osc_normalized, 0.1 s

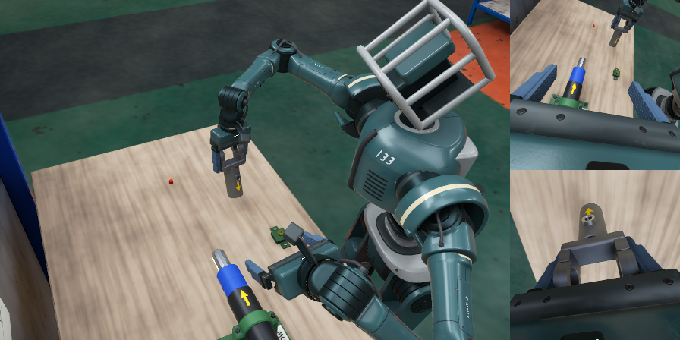R 433 -235 143, 6 7 -100, 88 47 9, 83. L 414 280 358, 23 -82 -52, -95 -32 7, 110. Base. Camera 573 798 1021, -15 -74 -66, -98 19 2

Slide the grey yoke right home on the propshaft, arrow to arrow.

[0.045, 0.039, -0.009, 0.103, 0.031, -0.015, -0.33, 0.000, 0.000, 0.000, 0.000, 0.000, 0.000, -1.00, 0.000, 0.000, 0.000]
